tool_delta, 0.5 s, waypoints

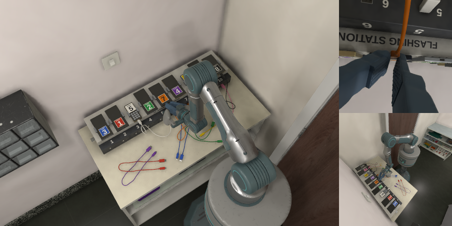R -52 1489 860, -59 44 68, -80 -21 -56, 10. Base. Camera 2403, -3 88 48, 100 3 0

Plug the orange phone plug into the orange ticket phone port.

R491499514498500502490 B500500500
